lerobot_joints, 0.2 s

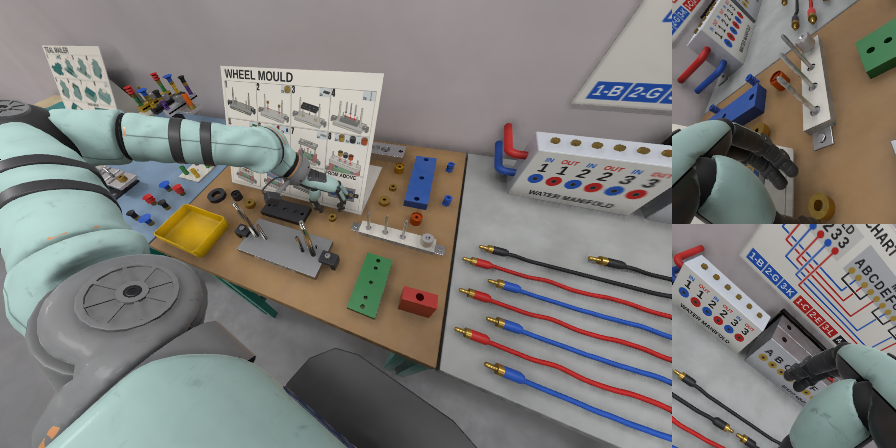R joints 104 105 -55 117 130 -102 73, 441 -332 1165, 0 0 -100, 100 0 0, 81, tips 13 -10 103, 18 89 104, 3 90 105. L joints 70 103 -74 127 110 -36 -5, 425 283 893, 1 0 -100, -64 77 -1, 33, tips 12 -17 105, 20 -62 105, 5 -62 105. Torso joints 189. Base. Head 33 44. Camera 159 45 1299, 46 39 -80, 54 -84 -11
{"right_j1.pos": 104.0, "right_j2.pos": 105.0, "right_j3.pos": -55.5, "right_j4.pos": 117.4, "right_j5.pos": 130.1, "right_j6.pos": -101.7, "right_j7.pos": 73.3, "right_grip.pos": 100, "right_thumb_x.pos": 12.7, "right_thumb_y.pos": -10.5, "right_thumb_z.pos": 103.3, "right_index_x.pos": 17.8, "right_index_y.pos": 89.1, "right_index_z.pos": 104.2, "right_middle_x.pos": 3.4, "right_middle_y.pos": 89.7, "right_middle_z.pos": 105.2, "left_j1.pos": 70.2, "left_j2.pos": 102.7, "left_j3.pos": -74.0, "left_j4.pos": 127.3, "left_j5.pos": 110.4, "left_j6.pos": -36.4, "left_j7.pos": -4.8, "left_grip.pos": 41, "left_thumb_x.pos": 12.2, "left_thumb_y.pos": -16.6, "left_thumb_z.pos": 104.7, "left_index_x.pos": 19.7, "left_index_y.pos": -62.1, "left_index_z.pos": 105.5, "left_middle_x.pos": 5.5, "left_middle_y.pos": -61.7, "left_middle_z.pos": 105.5, "t1.pos": 189.4, "forward.pos": 0.0, "left.pos": 0.0, "turn_left.pos": 0.0, "pan.pos": 33.1, "tilt.pos": 44.1}

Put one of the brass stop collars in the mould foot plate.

{"right_j1.pos": 104.0, "right_j2.pos": 105.0, "right_j3.pos": -55.5, "right_j4.pos": 117.4, "right_j5.pos": 130.1, "right_j6.pos": -101.7, "right_j7.pos": 73.3, "right_grip.pos": 100, "right_thumb_x.pos": 12.6, "right_thumb_y.pos": -10.3, "right_thumb_z.pos": 103.3, "right_index_x.pos": 17.8, "right_index_y.pos": 89.0, "right_index_z.pos": 104.3, "right_middle_x.pos": 3.4, "right_middle_y.pos": 89.6, "right_middle_z.pos": 105.3, "left_j1.pos": 68.1, "left_j2.pos": 100.6, "left_j3.pos": -75.2, "left_j4.pos": 126.8, "left_j5.pos": 105.2, "left_j6.pos": -34.3, "left_j7.pos": -3.0, "left_grip.pos": 41, "left_thumb_x.pos": 12.3, "left_thumb_y.pos": -16.3, "left_thumb_z.pos": 104.7, "left_index_x.pos": 19.7, "left_index_y.pos": -62.6, "left_index_z.pos": 105.7, "left_middle_x.pos": 5.5, "left_middle_y.pos": -61.9, "left_middle_z.pos": 105.5, "t1.pos": 189.3, "forward.pos": 0.0, "left.pos": 0.0, "turn_left.pos": 0.0, "pan.pos": 33.1, "tilt.pos": 44.1}
